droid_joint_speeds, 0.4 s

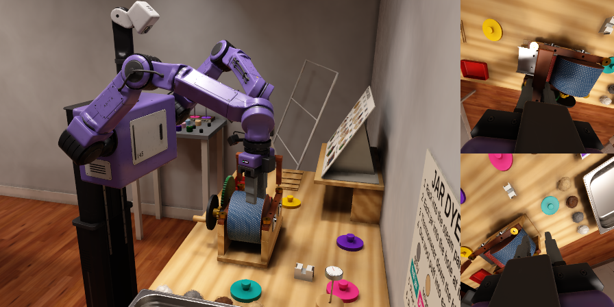R joints 143 -12 -3 74 35 -82 36, 588 -180 250, 0 0 -100, -21 -98 0, 32. L joints 141 15 47 92 -15 -88 85, 494 80 260, 0 5 -100, 18 -98 -5, 21. Torso joints 785. Base. Camera 949 -1087 695, -41 85 -32, 90 43 0

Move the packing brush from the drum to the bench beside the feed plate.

[-0.20, -0.03, 0.25, -0.06, -0.25, 0.24, 0.49, 0.66, -0.04, 0.34, -0.34, 0.45, -0.53, 0.27, -0.10, 1.00, 0.000, 0.000, 0.000, 0.000]
